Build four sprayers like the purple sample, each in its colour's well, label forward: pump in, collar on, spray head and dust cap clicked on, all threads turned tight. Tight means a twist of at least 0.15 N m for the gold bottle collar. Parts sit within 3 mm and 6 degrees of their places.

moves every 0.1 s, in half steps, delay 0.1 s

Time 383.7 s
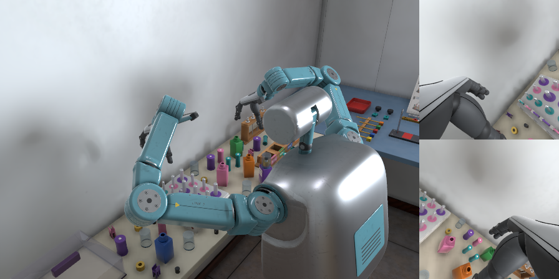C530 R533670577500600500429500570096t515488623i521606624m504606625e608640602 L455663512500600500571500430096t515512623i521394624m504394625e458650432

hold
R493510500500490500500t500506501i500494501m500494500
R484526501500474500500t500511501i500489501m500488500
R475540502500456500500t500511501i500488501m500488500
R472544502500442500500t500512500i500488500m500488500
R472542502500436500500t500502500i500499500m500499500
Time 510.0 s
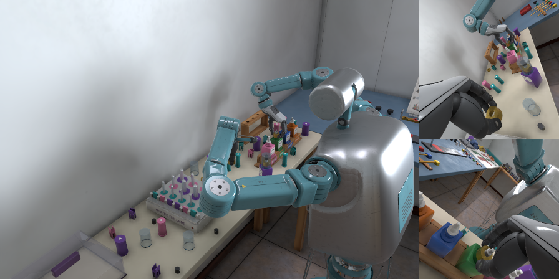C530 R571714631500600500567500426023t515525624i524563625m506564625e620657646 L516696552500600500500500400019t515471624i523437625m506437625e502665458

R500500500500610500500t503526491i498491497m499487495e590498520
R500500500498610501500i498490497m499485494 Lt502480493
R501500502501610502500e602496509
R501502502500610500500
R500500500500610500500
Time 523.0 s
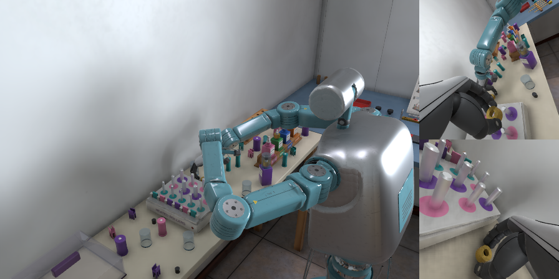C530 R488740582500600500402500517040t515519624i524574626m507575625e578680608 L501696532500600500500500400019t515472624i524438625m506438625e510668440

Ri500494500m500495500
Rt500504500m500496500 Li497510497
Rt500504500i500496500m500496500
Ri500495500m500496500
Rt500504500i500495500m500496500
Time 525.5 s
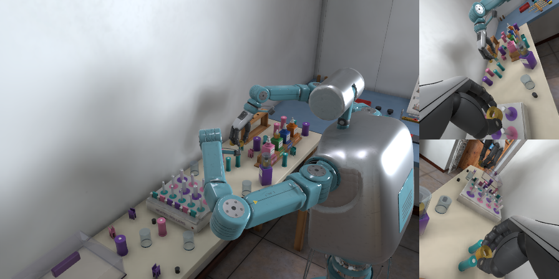C530 R531711611500600500420500441019t514529624i524563625m506563625e616673646 L501696532500600500500500400019t515472624i523438625m506438625e510668440

R586480558499434498500
R587478560500434500500e528492510
R589478561500434500500e527486508
R591476562499436498500e523482506
R591476562501440497500e525484505
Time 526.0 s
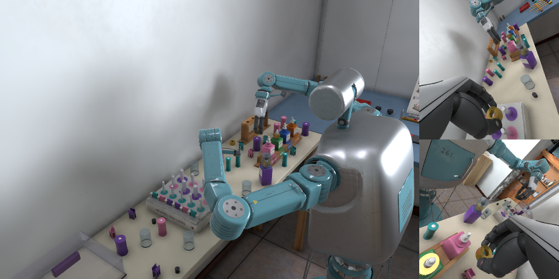C530 R553705627499600500467500406019t514529624i524563625m506563625e627673650 L501696532500600500500500400019t515472624i523438625m506438625e510668440

R591476562501446497500e528484506
R590478563501452497500e532488505
R586484561499460498500e539480505
R566508545499474498500e537482505
R542532527501488497500
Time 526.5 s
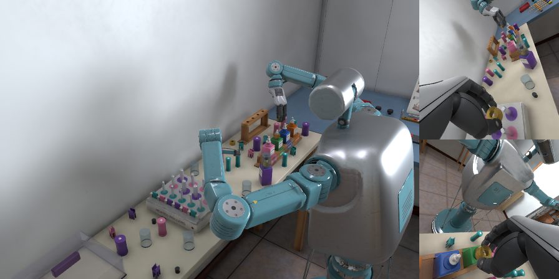C530 R577699643499600500513500401019t514529624i524563625m506563625e635669652 L501696532500600500500500400019t515472624i523438625m506438625e510668440

R519528514t503520494i498488496m499492497
R505512504t503516496i498490497m500494498
hold
hold
R500506500t503516495
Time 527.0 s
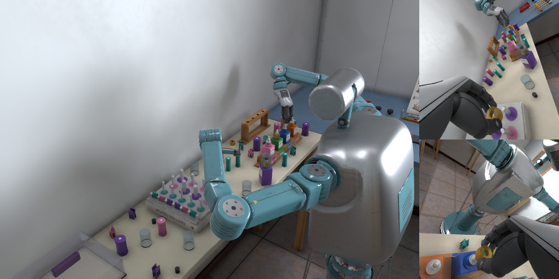C530 R582703647500600500518500402020t515529624i524563626m506563625e639669652 L501696532500600500500500400019t515472624i523438625m506438625e510668440

R501514502
R501518502
R500518500
R499518498
R500518500
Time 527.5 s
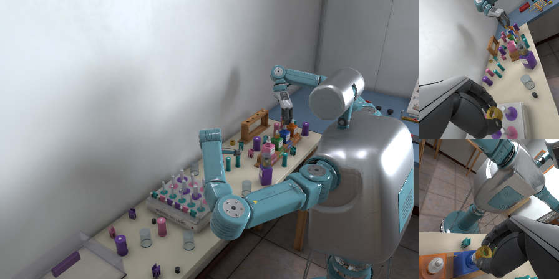C530 R583707647500600500518500402020t515529624i524563626m507563625e640671652 L501696532500600500500500400019t515472624i523438625m506438625e510668440

R500520500
R500520500
R500518500
R500514500
R500508500
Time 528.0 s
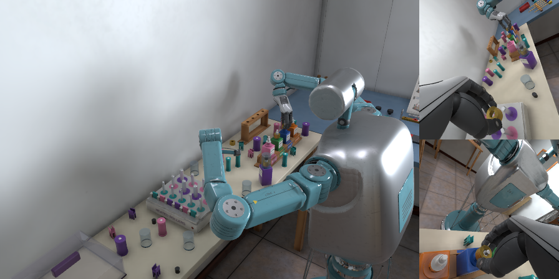C530 R582712647500600500518500402020t515529624i524563626m507563625e640673652 L501696532500600500500500400019t515472624i523438625m506438625e510668440

hold
Rt502519494i498489496m499493497
Rt502521494i498487496m499492497
R500502500500504500500t503525491i498485495m499490496
R500502500500528500500t503526491
R500504500500556500500m500490496 Lt503478493i499512495m499509496
R501504502501584502500e578496499
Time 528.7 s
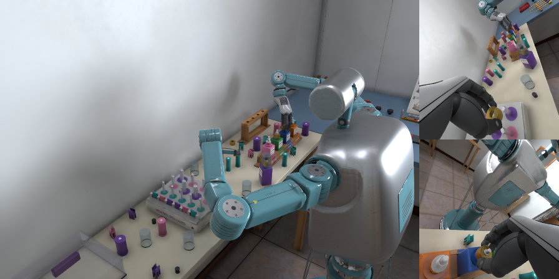C530 R582712647500600500510500401019t514529624i524563625m506563625e642673652 L501696532500600500500500400019t515472624i523438625m506438625e510668440

R500502500501602502500
R500502500500612500500
R501504502498614501500
R501504502498614501500
R500504500498614501500
